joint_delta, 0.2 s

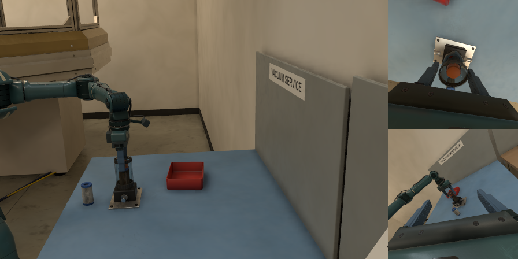R joints 11 17 -11 141 -124 62 11, 398 -41 284, 56 83 -8, 74 -54 -40, 110. L joints 88 55 -90 84 89 -89 -115, 515 343 130, 0 0 -100, 59 -81 0, 67. Torso joints 397. Base. Camera 1398 -575 596, -52 81 -27, 84 54 -3

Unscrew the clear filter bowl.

L498500503499498500435500
